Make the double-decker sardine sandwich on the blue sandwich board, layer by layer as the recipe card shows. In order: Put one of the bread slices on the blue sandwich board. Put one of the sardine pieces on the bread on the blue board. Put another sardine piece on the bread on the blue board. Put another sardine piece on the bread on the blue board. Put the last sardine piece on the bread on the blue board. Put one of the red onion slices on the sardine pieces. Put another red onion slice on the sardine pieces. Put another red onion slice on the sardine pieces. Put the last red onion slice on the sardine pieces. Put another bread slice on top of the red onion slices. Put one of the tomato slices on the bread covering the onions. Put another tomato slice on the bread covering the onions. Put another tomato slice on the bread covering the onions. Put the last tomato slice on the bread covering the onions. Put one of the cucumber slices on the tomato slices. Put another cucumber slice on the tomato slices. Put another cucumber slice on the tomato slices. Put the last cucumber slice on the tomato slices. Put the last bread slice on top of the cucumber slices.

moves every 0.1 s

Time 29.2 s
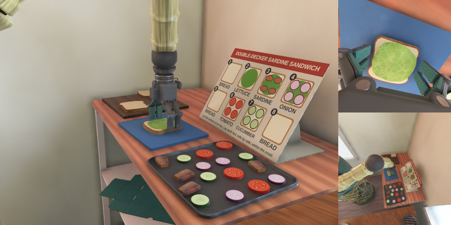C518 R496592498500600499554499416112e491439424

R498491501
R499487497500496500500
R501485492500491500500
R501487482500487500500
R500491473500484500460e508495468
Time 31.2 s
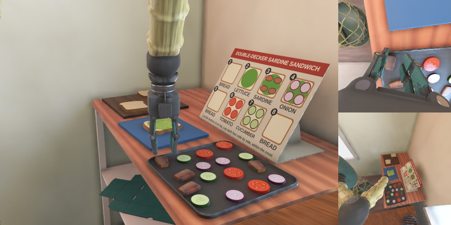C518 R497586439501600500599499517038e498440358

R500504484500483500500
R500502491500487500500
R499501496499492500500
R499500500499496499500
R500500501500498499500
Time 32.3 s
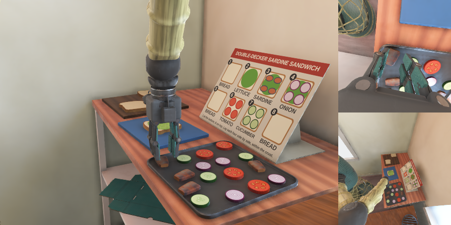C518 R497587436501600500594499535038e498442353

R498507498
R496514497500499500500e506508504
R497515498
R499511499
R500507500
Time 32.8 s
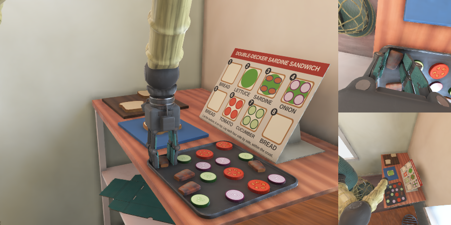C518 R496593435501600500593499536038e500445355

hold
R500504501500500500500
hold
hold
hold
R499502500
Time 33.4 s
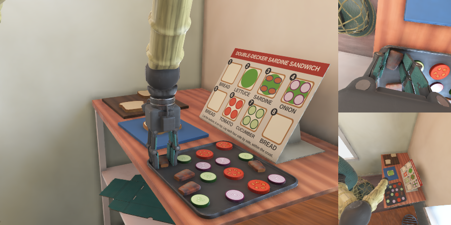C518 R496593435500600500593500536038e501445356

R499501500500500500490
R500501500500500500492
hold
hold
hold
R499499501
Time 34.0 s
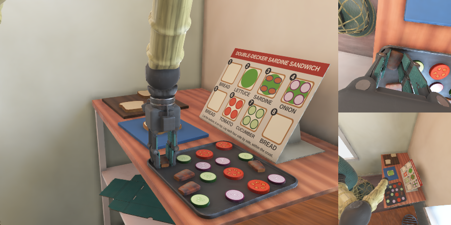C518 R496593435500600500593500536031e500445355

R499497501
R500492500
R500487501
R499482506500504500500e494493495
R499480514500509500500e495491501
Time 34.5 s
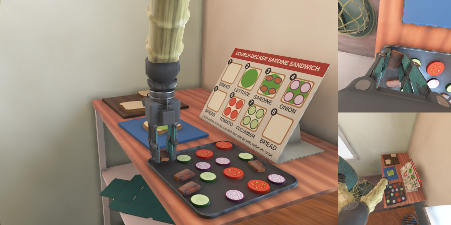C518 R496588436500600500594500533031e498442353

R500484524500514500500
R500488532500517500500
R499492536500518500500
R499493537500518500500
R499495536500518501500e501496536
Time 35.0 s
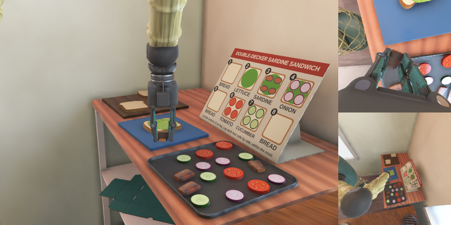C518 R496581452501600499600499503031e497436370

R500496537501518500500e500498534
R500498537501517500500
R499498537500517500500
R499498537500518500500
R500499537501518500500
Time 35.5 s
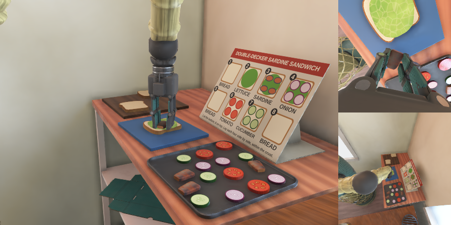C518 R496580473500600499595499469031e495434391

R500500537501518500500e496501534
R500500537500518500500e496502534
R499501537500517500500
R499501536501517500500
R499502534501518500500
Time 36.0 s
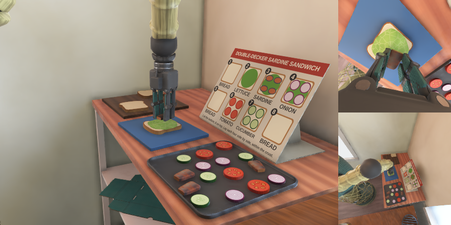C518 R496581493500600499579500439031e492435411

R500502531500518500500
R500503525500518500500e493503526
R500503519501517500500e493501519
R500501510501513499500e494499513
R500500504500508500500e496499507
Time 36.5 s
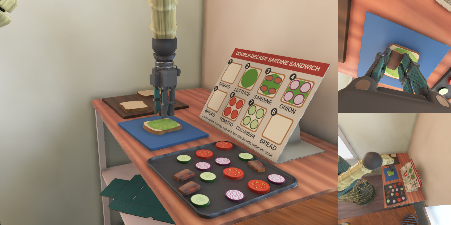C518 R496582505500600499556499417031e488436424

R500500501500504500500e498499503
hold
hold
R499500500
hold
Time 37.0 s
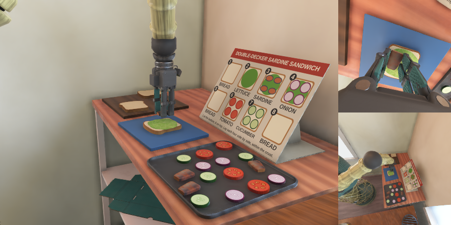C518 R496582506500600499553500415031e488435425

hold
R500505500500496500500
R500511500500493500500
R500512501500495500500
R500508501
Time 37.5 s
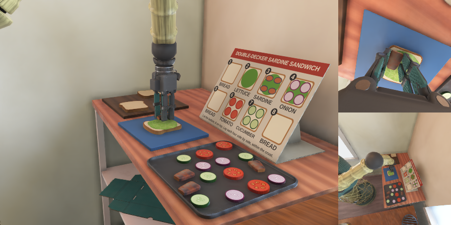C518 R496586506500600499559500419031e489438427

R500504500
R499502500500500500509
hold
hold
R500500500
R500499500
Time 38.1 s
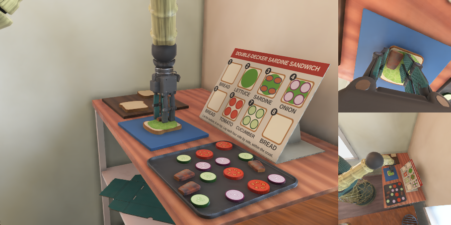C518 R496587506500600499559499419040e489439428

R500494500
R501488499
R506485492500496500500
R512485483500492500500e509496471
R522489471500489500500e515500461
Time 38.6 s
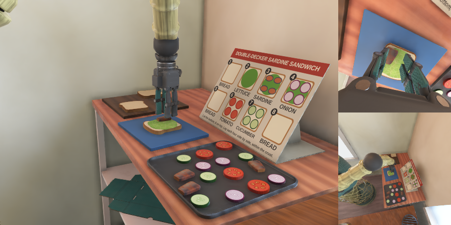C518 R499581502500600500563500423040e490436420

R529494462500486500500e517503454
R532497459500485500500e517506451
R532498459500486500500e516508452
R532499459500486500500e515509453
R532499459500485499500e513511453
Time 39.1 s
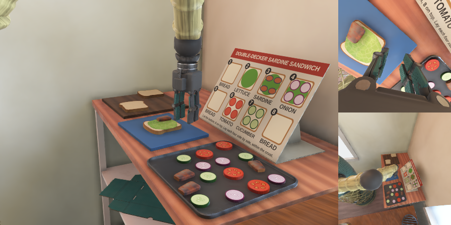C518 R516579480500600500582500443040e500440394

R532501458499485499500e510512454
R531502459499485500500e509513456
R531502460500485500500e507514456
R532502459500486499500e506515456
R532503459499486499500e504516458
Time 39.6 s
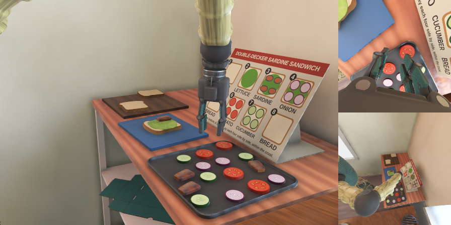C518 R534580457500600500595500468040e505448367

R532504459499485500500e503518460
R531505460500485500500e502519461
R531505461500485499500e501518463
R529507462500486499500e501519468
R527509465499486499500e500519472
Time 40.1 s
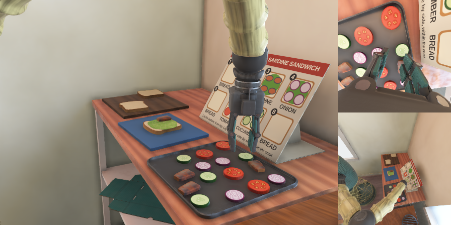C518 R551584435500600501600500496040e506459346

R521508473499485499500
R514507481500486500500
R507504490500489500500
R503502496499493499500
R501500499499496499500
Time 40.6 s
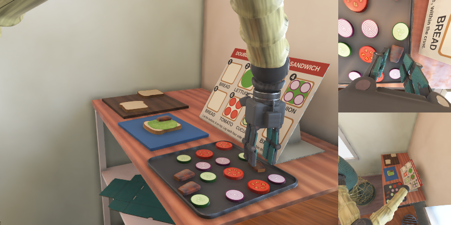C518 R559587426500600500598500519040e506465339

hold
hold
hold
hold
R499499502
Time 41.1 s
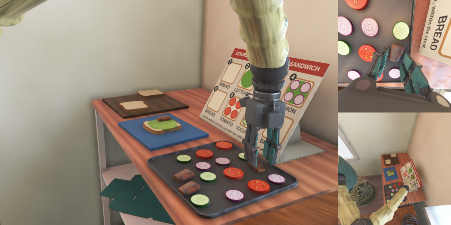C518 R559587425500600500598500520040e506465339

hold
R499499501
hold
hold
R499507501
R500515501
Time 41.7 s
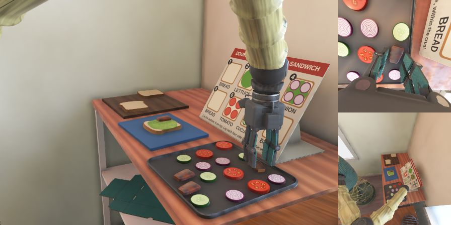C518 R559589426500600500598500520040e506465339

R500516500
R500511500
R499506500
R499502501e501504498
hold
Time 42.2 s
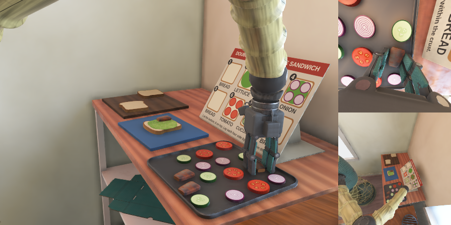C518 R559593426500600500598500520040e508467341

hold
hold
R499501500500500500490
hold
hold
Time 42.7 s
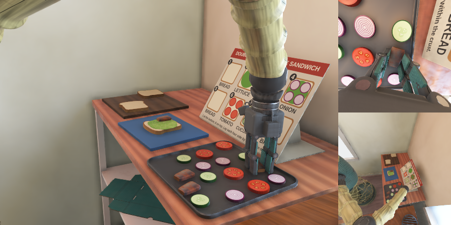C518 R559593426500600499598500520031e508467341

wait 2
R499499501
R499495501
R499488501500503500500
R497482502500507500500
R489480510500511500500
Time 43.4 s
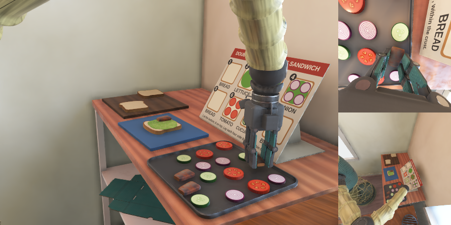C518 R558588427500600500599500513031e506465340

R479482520500514500500e496484509
R470485529500514500500
R464489534500514501500
R462492536500514501500e498478531
R461494536500514500500e498480532
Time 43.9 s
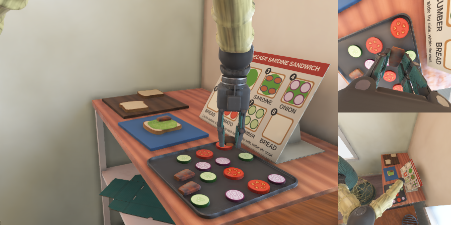C518 R542582442500600500599500488031e505454352

R462495536500514500500e497481535
R462496537500515501500e496481538
R461498537500515501500e496482539
R461498537500514500500e494483541
R462498536501514500500e492483542
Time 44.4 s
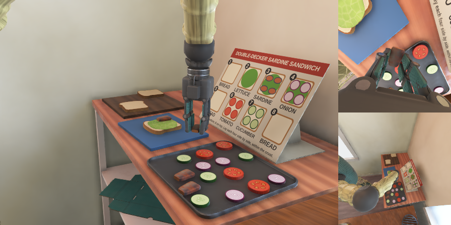C518 R519580464501600499591499459031e502443374

R461499536501514501500e490484543
R461499536500514501500e489486545
R461501536500514500500e487487546
R462501537501514500500e485488547
R462501536501515501500e483490546
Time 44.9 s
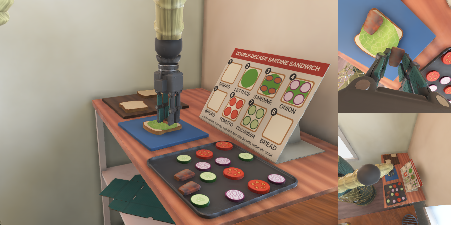C518 R498581483500600500577500436031e495434400

R464502533500514501500e482491544
R467502531500514500500e482493542
R474502525500514500500
R481503518501514501500
R489502510501511501500
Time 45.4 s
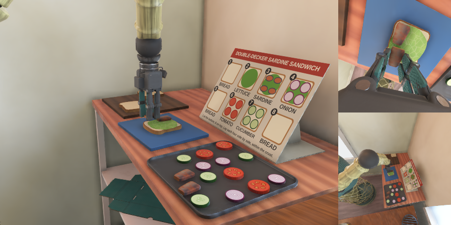C518 R483582497500600500557500418031e485430421

R496500504500507500500
R499499501500503500500
R499500501
hold
R500500500
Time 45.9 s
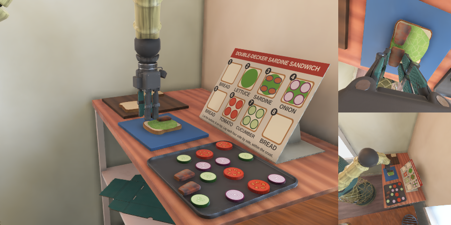C518 R483582498500600500553500415031e483430424

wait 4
R500500499
hold
hold
hold
R500506500
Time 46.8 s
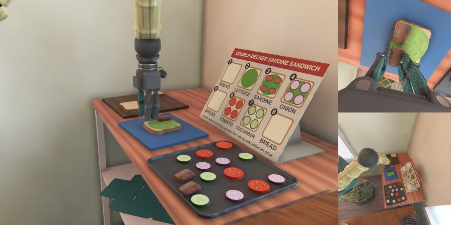C518 R483582497500600500553500415031e483430423

R501511501
R501512501
R500508500
R499505499
R499502500500500500509
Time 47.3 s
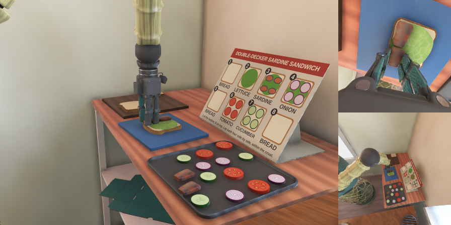C518 R483587498500600500553500415031e484432427

hold
hold
hold
hold
R500495500e500498495
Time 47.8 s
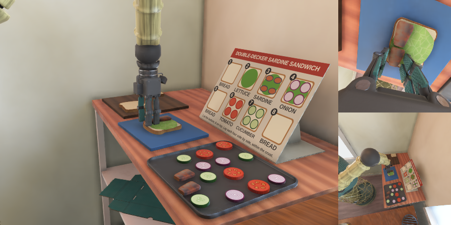C518 R483587498500600500553500415040e484432427

R501489498e500495490
R502485491e500491483
R505484482e501489476
R510488468e503489467
R514493457e505490461
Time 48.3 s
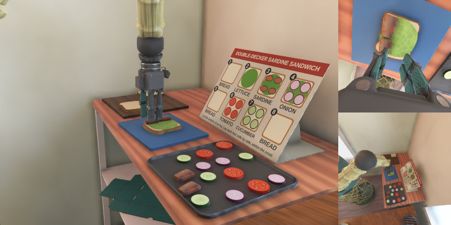C518 R487580487500600500553500415040e484427416

R514497452500499500500e506492459
R514498452e505494459
R514499452e504495460
R515501452e503496460
R515502452e502498461
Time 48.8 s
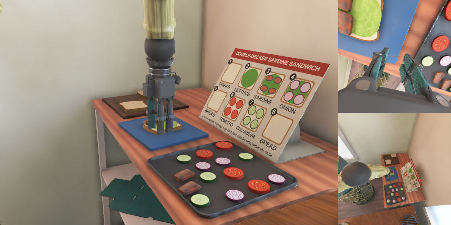C518 R494580463499600501554501416040e487424393

R515502453499499499500e501499460
R515503453e501500460
R514504453499499500500e500501461
R515505452e499502462
R515506453e498503462
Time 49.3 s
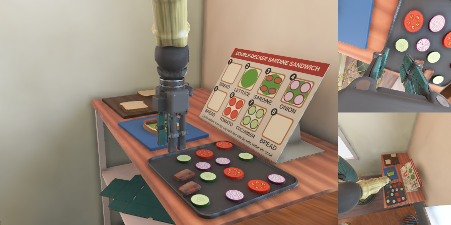C518 R503582434499600501555501417040e488425369

R514508456e499505466
R512509460499499499500e499505471
R510509468e499504479
R507508478e500504488
R505505488e500502495
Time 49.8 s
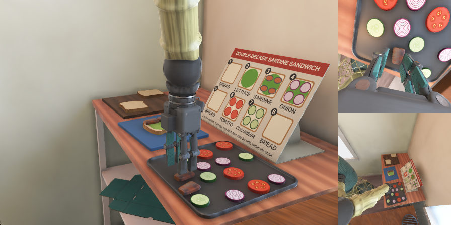C518 R508587416500600500556500417040e488429353

R503502494
hold
hold
hold
R500507501500499500500
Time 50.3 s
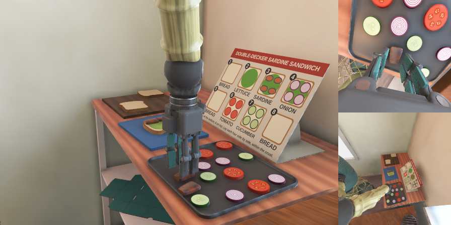C518 R509588415500600500556500417040e487429353

R500513501
R500514501
R500511501
R499506500
R499502500
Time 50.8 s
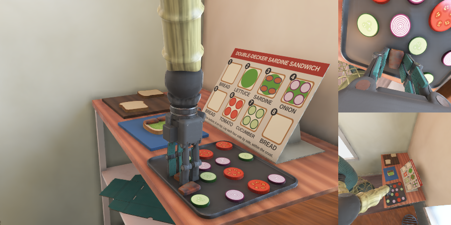C518 R509593416500600500557500418040e491431358

R499502500500500500491
hold
hold
R500503500501500500497
hold
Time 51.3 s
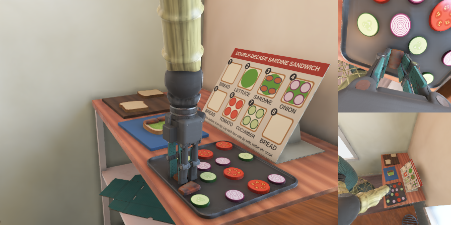C518 R509593415500600500557500418030e491431358

hold
R500501501
R500498501
R500492501
R499484500
